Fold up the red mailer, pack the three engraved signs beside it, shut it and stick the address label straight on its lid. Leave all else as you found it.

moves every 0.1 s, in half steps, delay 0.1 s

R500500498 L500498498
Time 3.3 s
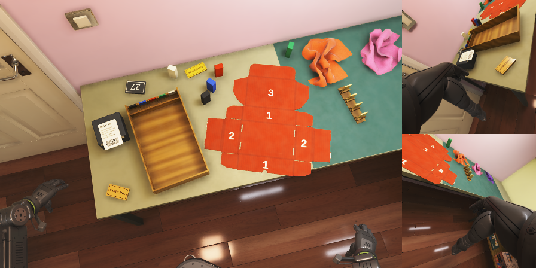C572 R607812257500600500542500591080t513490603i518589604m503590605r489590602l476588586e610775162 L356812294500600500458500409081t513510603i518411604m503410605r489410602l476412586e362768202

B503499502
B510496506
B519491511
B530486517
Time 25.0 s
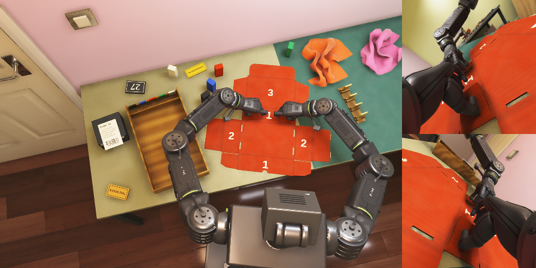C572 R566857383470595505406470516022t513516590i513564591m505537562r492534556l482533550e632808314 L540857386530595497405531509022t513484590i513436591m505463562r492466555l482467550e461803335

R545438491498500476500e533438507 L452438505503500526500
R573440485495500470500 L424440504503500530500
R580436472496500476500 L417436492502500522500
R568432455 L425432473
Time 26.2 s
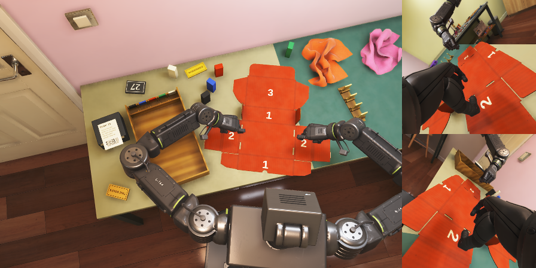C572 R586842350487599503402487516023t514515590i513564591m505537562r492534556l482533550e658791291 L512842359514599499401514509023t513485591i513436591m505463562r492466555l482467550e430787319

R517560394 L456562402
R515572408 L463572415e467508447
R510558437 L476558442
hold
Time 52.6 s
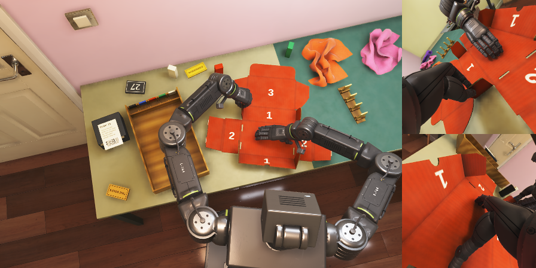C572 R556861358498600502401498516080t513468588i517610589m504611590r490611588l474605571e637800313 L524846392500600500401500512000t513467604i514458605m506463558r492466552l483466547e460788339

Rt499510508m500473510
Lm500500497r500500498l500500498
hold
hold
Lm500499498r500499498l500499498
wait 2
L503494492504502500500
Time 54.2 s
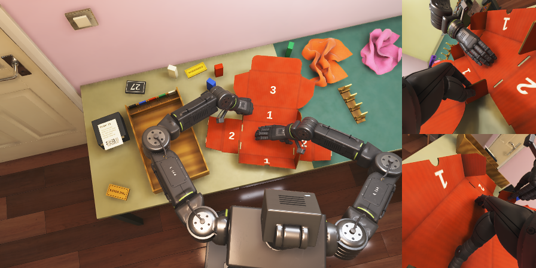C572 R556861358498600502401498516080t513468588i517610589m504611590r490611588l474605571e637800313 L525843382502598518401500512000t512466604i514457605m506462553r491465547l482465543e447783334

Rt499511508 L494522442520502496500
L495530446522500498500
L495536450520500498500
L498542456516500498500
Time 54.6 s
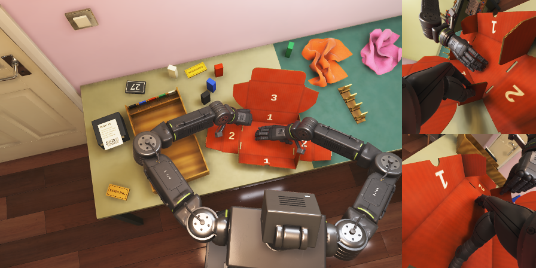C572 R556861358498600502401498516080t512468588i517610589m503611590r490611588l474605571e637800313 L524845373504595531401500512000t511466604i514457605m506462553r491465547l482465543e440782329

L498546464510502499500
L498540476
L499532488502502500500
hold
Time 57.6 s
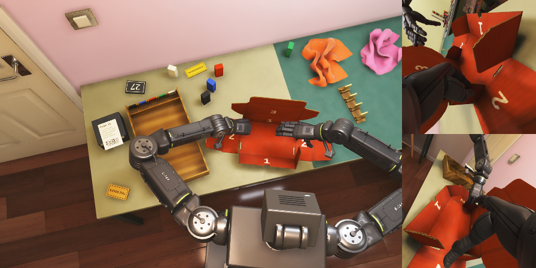C572 R570828350484599504405483526080t530479595i518612588m504613591r489612587l474605570e656786296 L523851368505592538401501512000t510465603i514457605m506462553r491464547l482465543e436784326

Rt501585466i503506496m500509497r497508496l494498501
Rt480559472i501503497l495499501
Rt476529487i500502498m500501499r499502498
Rt485509498
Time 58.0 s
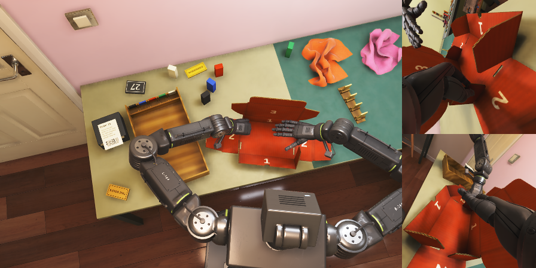C572 R570828350484599504405483526033t562577564i522619583m503627587r486621583l468603571e656786296 L523851368505592538401501512000t510465603i514457605m506462553r491464547l482465543e436784326

R502502498502500502500t494503501i500501499l499500499
R511514485513500509500t496502501
R519528472524502516500
R526538459532502521500l500501499
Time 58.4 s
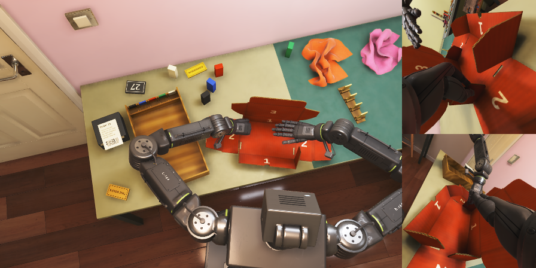C572 R570829350483598506405482526025t548587563i522621581m503629586r486621582l466603572e657787295 L523851368505592538401501512000t510465603i514457605m506462553r491464547l482465543e436784326

R530542455536502522500
R530544455538502522500t501500500
R528548459538504522500l500501498
R525552465538504522500
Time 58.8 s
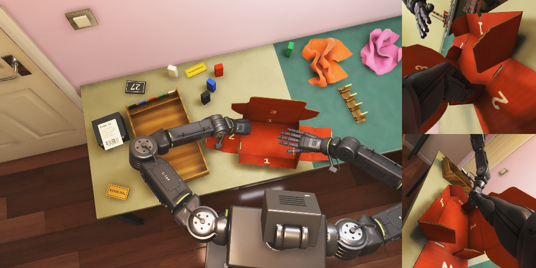C572 R574835344471592525409466522025t547587563i522621581m503629586r486621582l466603572e663790281 L523851368505592538401501512000t510465603i514457605m506462553r491464547l482465543e436784326

R524558476538504520500
R522568496532504515500t499500500l500501499
R517576512523504510500
R510566523
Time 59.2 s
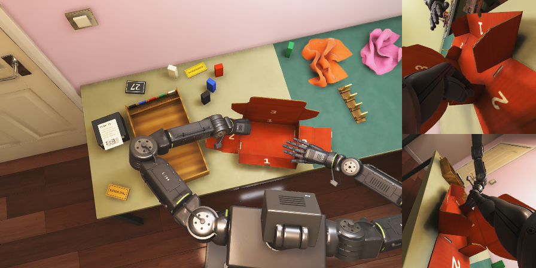C572 R578843340461581544414451515025t547587563i522621581m503629586r486622582l467603573e664795269 L523851368505592538401501512000t510465603i514457605m506462553r491464547l482465543e436784326

R505548526l500501498
R503526526496500504500
R501512526486498505500t501500500
R503508528479498508500l500501499
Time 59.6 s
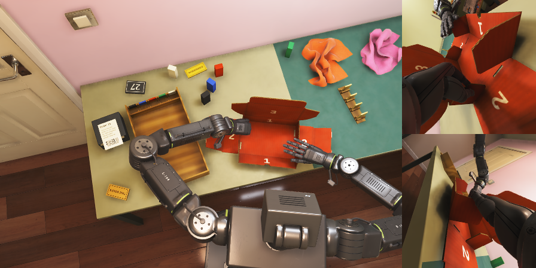C572 R579852344459578548416448513024t546588562i522621581m503629586r486621582l467603572e661805268 L523851368505592538401501512000t510465603i514457605m506462553r491464547l482465543e436784326

R501510530475498509500t500499502l499501498
R499514530471498511500t500499502l499501499e488506541
R499518532469498511500l499501499
R499522532467498513500t501498502l500501499
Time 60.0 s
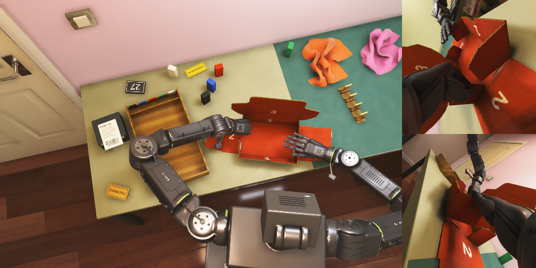C572 R579853348454581537419445519024t546588561i522621581m503629586r486621582l467603572e660806273 L523851368505592538401501512000t510465603i514457605m506462553r491464547l482465543e436784326

R499524530465500514500l500501498
R497526526467500513500t501498503
R496528522469500511500t501498503
R497526512475500507500l500501499
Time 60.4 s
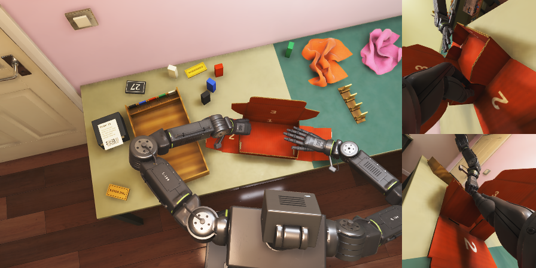C572 R579856352448583521423444530024t546588562i522621581m503629586r486621582l466603572e657808280 L523851368505592538401501512000t510465603i514457605m506462553r491464547l482465543e436784326

R498524502480500504500t501498502e485518512
R500518496486500501500
Rl499498502
Rt500499502l498497503
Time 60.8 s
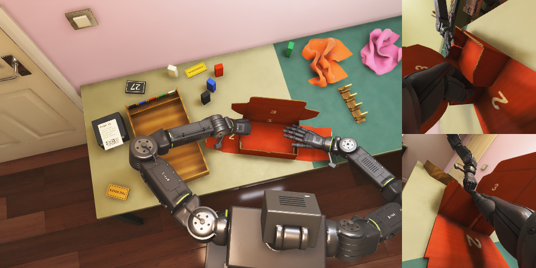C572 R578858354444582511425444536025t546587562i522621581m503629586r486621582l468606569e655810282 L523851368505592538401501512000t510465603i514457605m506462553r491464547l482465543e436784326

hold
hold
R500514500t501498503l497497503
R498516500
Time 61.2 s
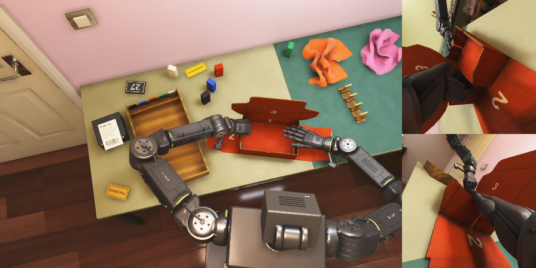C572 R578858353444582510425445537024t546588562i522621581m503629586r486621582l468605570e654811282 L523851368505592538401501512000t510465603i514457605m506462553r491464547l482465543e436784326

R496520500l497497503
R492524501
R490526501l497497503
R490526501
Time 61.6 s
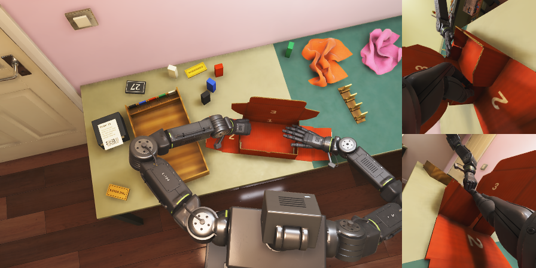C572 R578858354444582510425444537024t548588561i522621581m503629586r486621582l467604570e654811283 L523851368505592538401501512000t510465603i514457605m506462553r491464547l482465543e436784326

Rt499497505
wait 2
Rt499497506 L502512498t505479490i505523488
R494526499t500496506l498496504 L502506498t500501500i500501500
Rt499497507 L500498498i500499500
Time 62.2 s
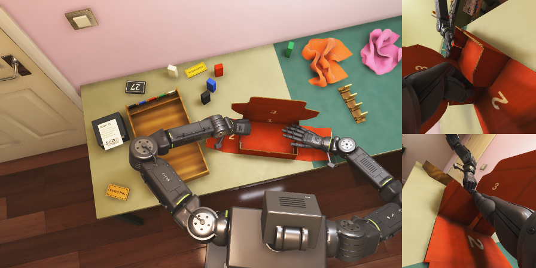C572 R577858354444582511426444537024t546588561i522621581m503629586r486621582l466604570e654812283 L523851368505592538401501512000t509466603i514457605m506462553r491464547l482465543e436784326

Rt499496507 L496486498t501501500i500498500
Rl498497504 L489456495496500500500i500498499
Rt499496507 L481430492492500501500t501501499i500498499
L469426489482498502500t502508500i499491499m500501504r500500502l500500502
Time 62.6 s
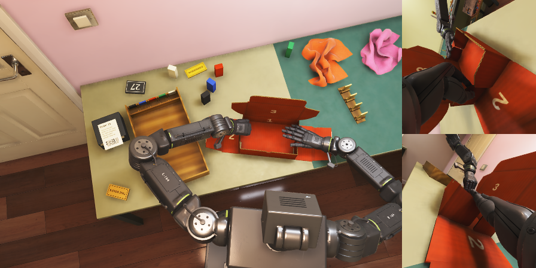C572 R577858354443582511426444537025t548587562i522621581m503629586r486621582l466604570e654812283 L523849367505593537401500513000t509468604i514454605m506462553r491464547l482465543e436783326

Rt499496506 L455442490470498505500t502514501i499486500r500501503l500501503e476466480
R496528498t498497506 L443462494462496506500t502511501m500501506r500502506l500502505e480476482
L435474496458496504500m500500504e482488482
L433482497456496504500m500500505r500500503l500500503e484492485
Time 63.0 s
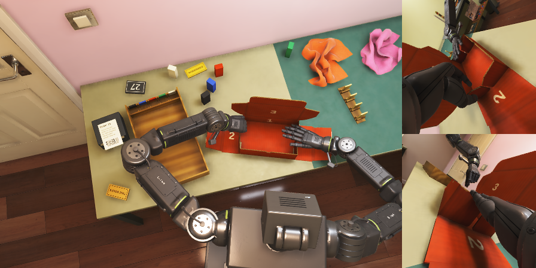C572 R577858354443582511426444537025t546587563i522621581m503629586r486621582l466604570e654811283 L516838365502597525401500511014t512479604i513442605m506463557r492465550l482466546e431778322

Rl499495505 L435486496458498504500r500500502l501500501
R496528500t500496505 L454490499470498503500r500500502l501500501
Rl499495505 L476496500482500502500l501500501
Ll500500501
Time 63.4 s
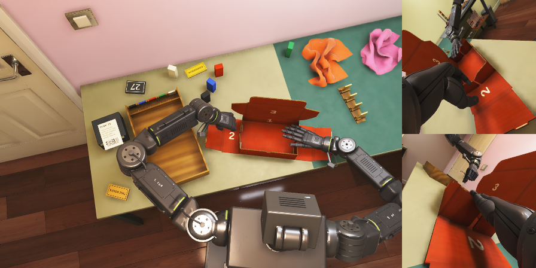C572 R577858354443582511426444537025t546588563i522621581m503629586r486621582l466603572e654812283 L506835363500600503400500510017t512481604i513440605m506463562r492466554l482467549e429777320

Rt500496506
hold
Rt500497505
L500500502
Rt500497505l498496505
Rt501497504 Lt501503501i500496501m499500504r500500501
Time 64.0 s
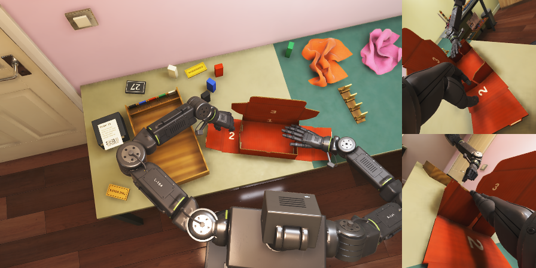C572 R577858354444582511426444537025t546587563i522621581m503629586r486621582l467603572e654812283 L505835363500600500400500510017t512481604i513439605m506463562r492466555l482467550e429777320

Lt500512502i501486502m499499518r500502510l501502505
R496528498 Lt500522501i501479501m498476538r499494532l501500522
Rl499493507 Lt500524498i502479498m498454537r496463545l497480538
Lt501517497i504486497m499456522r498444534l493450531
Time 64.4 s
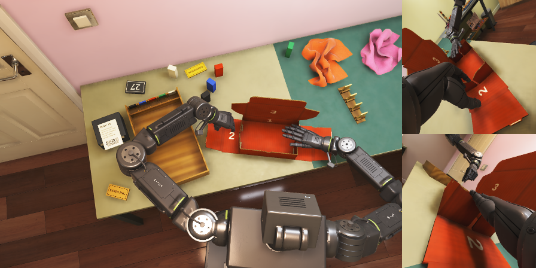C572 R577858354444582512426444536025t547587563i522621581m503629586r486621582l466605570e654812283 L505835363500600500400500510038t512493606i513425607m504461584r492468569l483470558e429777320

Rl498494506 Li504493498m500471506r499458514l494448513
Lm500485500r501480500l498468498
Rl498496504 Lr501490498l500489496
Ll500495497
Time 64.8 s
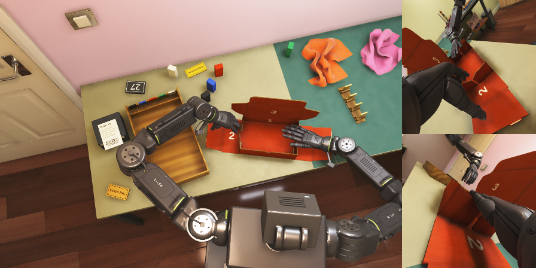C572 R577858354444582511426444536025t547587563i522621581m503629586r486621582l467603572e654812283 L505835363500600500400500510081t513510603i517413605m503414606r489417603l476417588e429777320

Rt500498504 Lr500496499
Ll500498499
Ll500499500
Rt500497504l498496504
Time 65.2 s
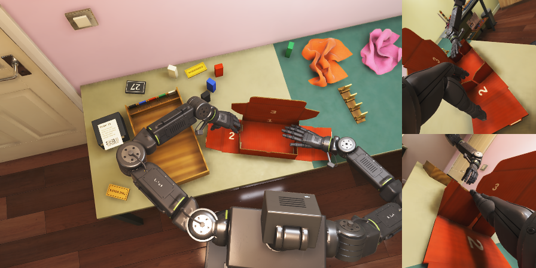C572 R577858354444582511426444536025t547587562i522621581m503629586r486621582l467603572e654812283 L505835363500600500400500510081t513510603i518412605m503410605r490410602l476412586e429777320

Rt501497505 L500502502
Rt500497505
hold
Rt501497504
Rl498496504
Rt501496505
Rt500496506
hold
Rt500496506 L498506500t500490502i500505501m500505500r500505500l500503502
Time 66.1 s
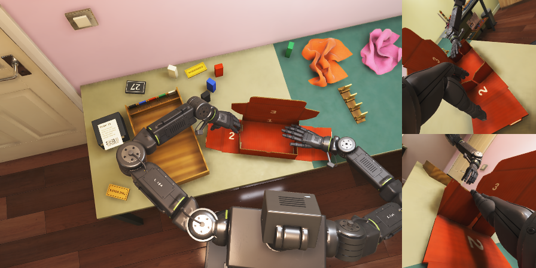C572 R577858354444582511426444536024t546588562i522621581m503629586r486621582l467603571e654812283 L505835363500600500400500510081t513510603i518412605m503410605r490410602l476412586e429777320

L494516499t500485502i500511501m500511500r500511500l500508504
L494526499t500485501i500510500m500511500r500512500l500509504
Rt501496505l497495505 L498534498t500490500i500507499m500511500r500512500l501509504
L504538500t499498499i500506499m500506500r500505500l501508502
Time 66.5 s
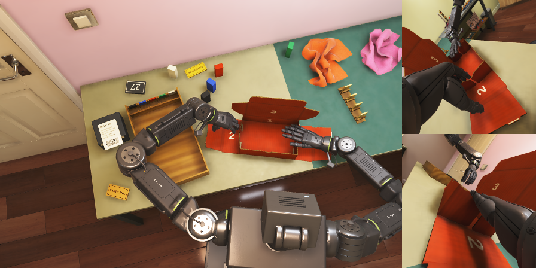C572 R577858354444582511426444537025t545587563i522621581m503629586r486621582l467603571e654812283 L504837363500600500400500510063t513497605i518423606m503420605r490420602l476419589e429778319

L506540499t499498500i500504500m500505500r500505500
Rt503496504 L508540499t500499500i500499500m500500499
L508540501t500491500i500502500m500502500
L516538498t500500499i500501500
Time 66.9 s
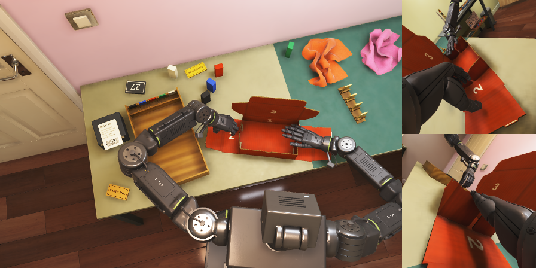C572 R577858354444582511426444537025t545587563i522621581m503629586r486621582l466603572e654811283 L505843362500600500400500510053t512493605i518428606m503426605r490428602l477428592e429780320

Rt504496504 L530532497t500495500i500504500m500503500
L542524496t500503500i500501500
Rt504496504 L544516496
L538508496e520500518
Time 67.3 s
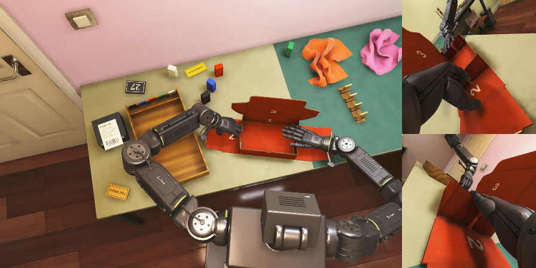C572 R577858354444582511426444537025t546587563i522621581m503629586r486621582l466603571e654811283 L508848362500600500400500510047t513489605i518430606m503430605r490429602l477427591e432783322

L528504497e513496513
Rl498496505 L504496502500500498500m501494501e500496500
L463480510499500494500m501495501e476496476
Rt501497503 L426470522499500488500m500496501e458498458
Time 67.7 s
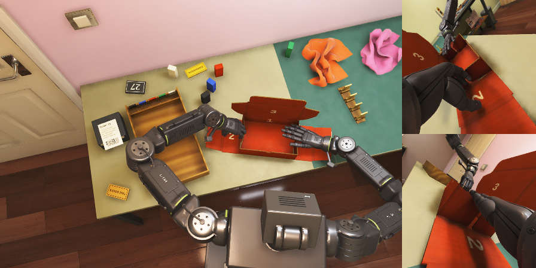C572 R577858354444582511426444537025t547587563i522621581m503629586r486621582l466604571e654811283 L513849361500600500400501509049t512491605i518430605m503431605r490429602l477427591e434783324

L403472538498500480500m499500500e455504452
Rl498493508 L400484548498500476500m500501500e466510461
L403498558497500474500
Rl498492508 L423522552498500476500m500501500
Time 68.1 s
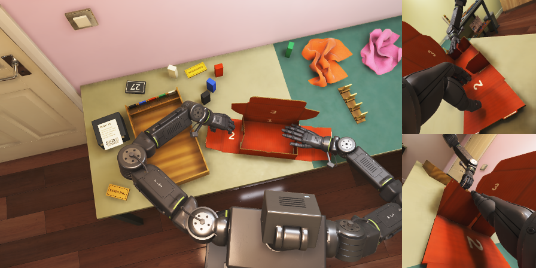C572 R577858354444582512426444536025t545587563i522621581m503629586r486621582l467605569e654811283 L500845366510600499401510509050t512492605i518430605m503428606r490429602l477427591e428783318

L453558535498500478500
Rt498499503l497493507 L481574516498500484500
Rt502498503 L499558506
Rt497500503 L502530502
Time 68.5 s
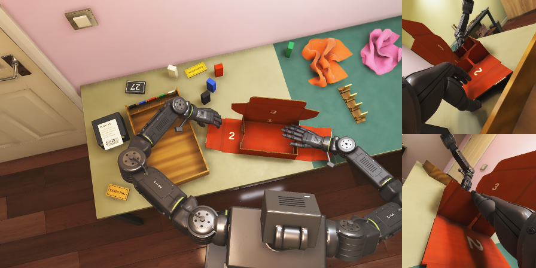C572 R577858354444582511425444536025t544587562i522621581m503629586r486621582l467603572e654811283 L491851372523597497403523509050t512492605i518430605m503429606r490429602l477427591e428789317

Rt499498503l497494506
Rt498499503
hold
Rt499498503
hold
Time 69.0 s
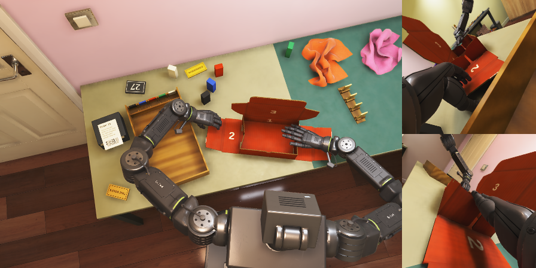C572 R577858354444582512425444536023t542589562i522621581m503629586r486621582l466604571e654811283 L491855372524597498403524509050t512492605i518430605m503429606r490429602l477427591e429791317

Rt499498504
Rl498494506 L502502504
hold
hold
Rl499494506
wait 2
L520498484499500486500
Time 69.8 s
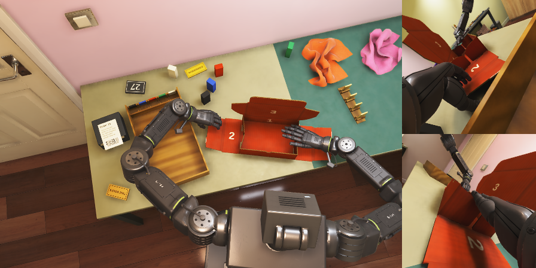C572 R577858354444582511425444536023t543589562i522621581m503629586r486621582l466603572e654811283 L491855373524597498403524509050t512492605i518430605m503429606r490429602l477427591e429791318

L539496468497500472500
L558496452496500464500
L561492452496500464500
L555468462497500468500e489528475
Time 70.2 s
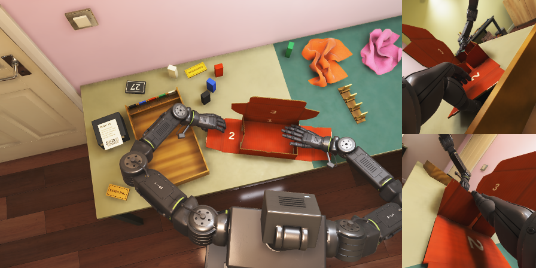C572 R577858354444582511425444536023t543589562i522621581m503629586r486621582l466603572e654811283 L497854368537593497408537509050t512492605i518430605m503429606r490429602l477427591e428794315

Rl499495505 L546440477497500474500e490516479
L549418489499500488500
L560410492500500500500
L578418492499500508500
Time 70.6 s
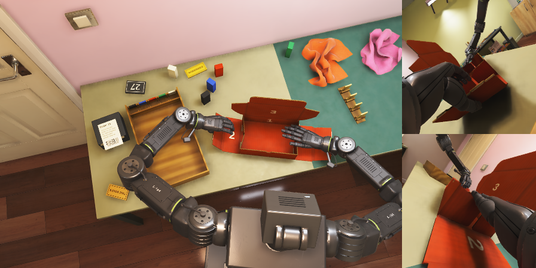C572 R577858354444582511425444536023t543589562i522621581m503629586r486621582l467602572e654811283 L506844363548588496413548508052t512494604i518430605m503429606r490429602l477427591e426796312

L592428491499500510500t501497500
Rl498496504 L601450490499500510500t501496500
L605468487501500510500t501495500e539480550
L601490488501500512500t501495500e546482554
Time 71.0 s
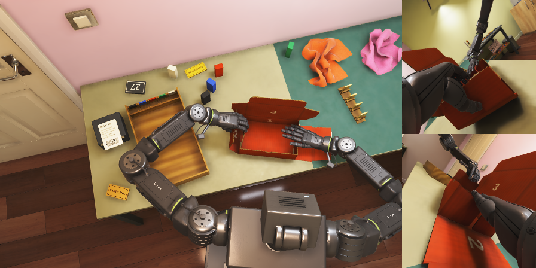C572 R577858354444582511425444536023t543589562i522621581m503629586r486621582l467603572e654811283 L520833362543590495410543508052t512494604i518430605m503429606r490429602l477427591e429792317

L585502489501500510500t501495500e541482546
L530496497501500508500e516490519
L466484505e480488484
L409480513t502492501e453486456
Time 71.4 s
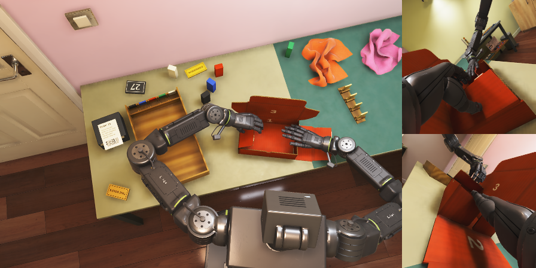C572 R577858354444582511425444536023t543589562i522621581m503629586r486621582l466603571e654811283 L531832360537593496408537509053t512495604i518430605m503429606r490429602l477427591e435789324

L375482519
L369486519500498498500t500499500
L375488517500496498500t499501500
L381492514500496496500t499502500
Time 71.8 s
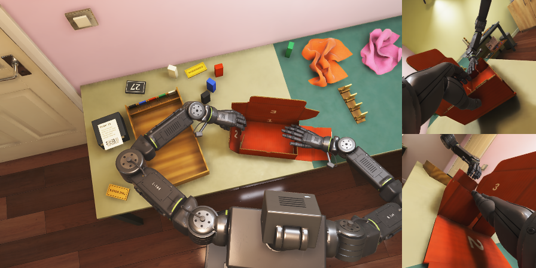C572 R577858354444582511426444536023t543589562i522621581m503629586r486621582l466603572e654811283 L512829363538593497408538508047t513489605i518430605m503429606r490429602l477427591e427787316

L385496514500496498500t499502500
L391508513500496498500
L403524514500496498500
L429556509498496498500e490506481
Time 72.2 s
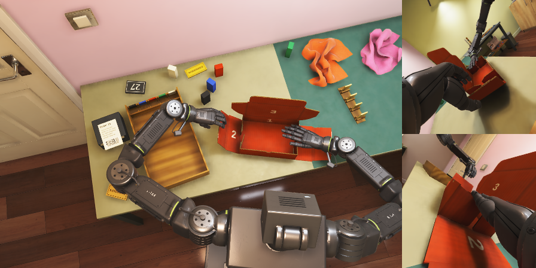C572 R577858354444582511426444536023t543589562i522621581m503629586r486621582l466603572e654811283 L494829364539592498408539506049t512491605i518430605m503429606r490429602l477427591e421786307

L458578506498496498500
L482570504
L494542503500498500500
hold
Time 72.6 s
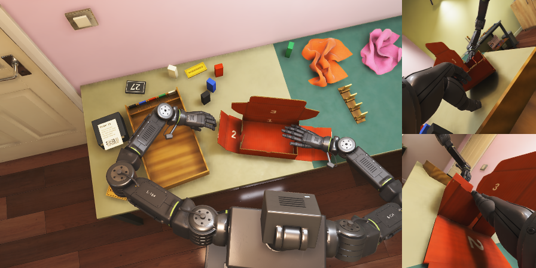C572 R577858354444582511426444536023t543589562i522621581m503629586r486621582l466603572e654811283 L486839365541591498409541504049t512491605i518430605m503429606r490429602l477427591e420788305

Rl499495505 L500504502
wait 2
L508508501
Rl499496504 L516514500
L532514499
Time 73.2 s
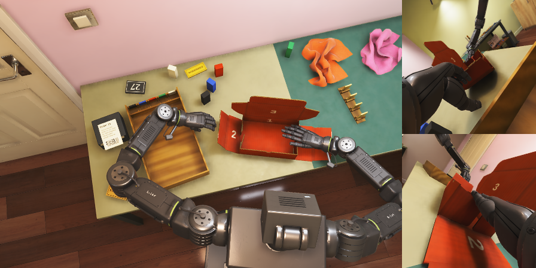C572 R577858354444582511426444536023t543589562i522621581m503629586r486621582l467602572e654811283 L486840365541591498409541504049t512491605i518430605m503429606r490429602l477427591e420789305

Rl499497504 L546506497500500498500
L564494496499502492500
L574484495498504484500
L580478494498504478500
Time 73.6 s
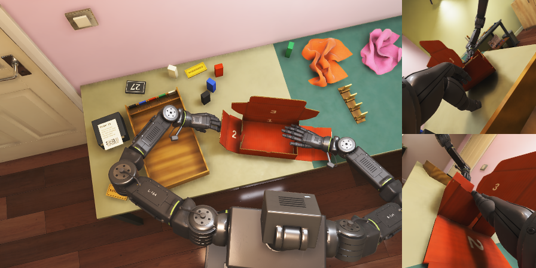C572 R577858354444582511426444536023t543589562i522621581m503629586r486621582l466604570e654811283 L493841365542591498409542504049t512491605i518430605m503429606r490429602l477427591e421791307

Rl499495505 L582476494498506476500
Rl499495506 L578478492498506478500
Rl499494506 L572484495500506480500e524534520
L570500495498508480500e530550517
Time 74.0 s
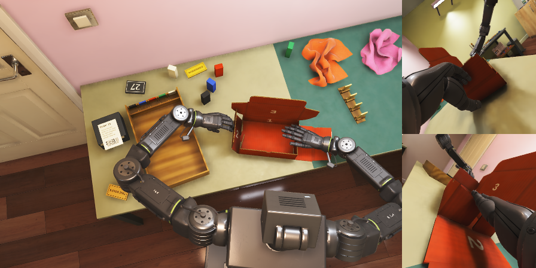C572 R577858354444582511426444536023t543589562i522621581m503629586r486621582l467604570e654811283 L506837363552585496415552506049t512491605i518430605m503430606r490429602l477427591e424794311

Rl499494506 L572516495498510482500e540564518
Rl498495506 L570530495i500498500
Rl498495506 L566536495500504498500
L560534494501500514500
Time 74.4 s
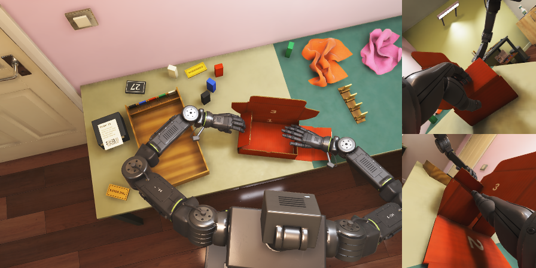C572 R577858354444582511426444536024t543589562i522621581m503629586r486621582l467604571e654811283 L517838362560580492421561509049t512491605i517430605m503429605r490429602l477427591e430802314

L556528494503500526500
Rl499492508 L540518496505500526500
Rl499492509 Lm500498500
hold
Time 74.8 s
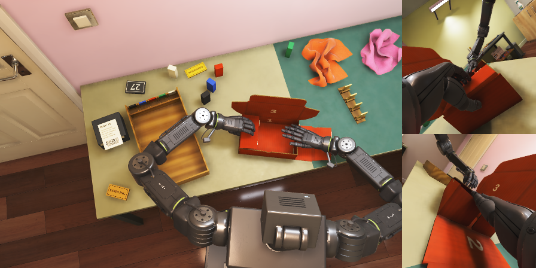C572 R577858354444582512425444536024t543588563i522621581m503629586r486621582l466604571e654811283 L526842361552585493416553510051t512493605i517429605m503429605r490429602l477427591e434803318

Rl499495506 Lt500495500i500502500m500501500r500505500l500504500
Rl499493507 Lt501491500i500504500m500503500r500506500l500505500
hold
Rt499499502l499492508 L504510504499500508500
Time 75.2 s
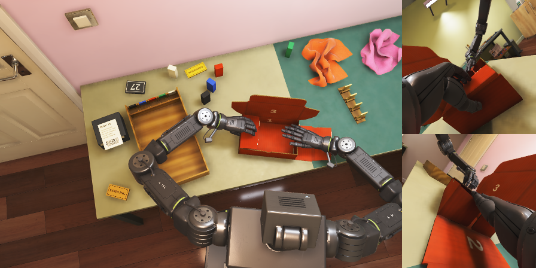C572 R577858354444582512425444536024t543588563i522621581m503629586r486621582l466605570e654811283 L526843361550587494414550511052t512494605i517430605m503428605r490433602l477431592e434803318

L507520505500500524500i500502500
Rl499493507 L507528507506500538500
Rl499492508 L507530507511498545500i500502500r500501500
Rl499493507 L505530508519496544500t500494500
